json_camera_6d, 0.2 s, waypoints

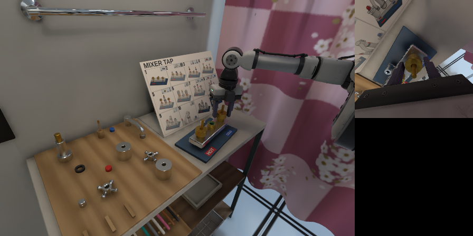R 181 -17 738, -4 85 53, 98 -6 17, 50. Base. Camera 451, 5 -85 -53
{"arm": {"position": [0.181, -0.017, 0.738], "rotation": [-0.172, -0.525, 0.833, 0.984, -0.056, 0.168], "gripper": 0.050}, "base": [0.000, 0.000, 0.000]}

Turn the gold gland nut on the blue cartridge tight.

{"arm": {"position": [0.181, -0.017, 0.738], "rotation": [-0.164, -0.525, 0.835, 0.986, -0.052, 0.161], "gripper": 0.010}, "base": [0.000, 0.000, 0.000]}
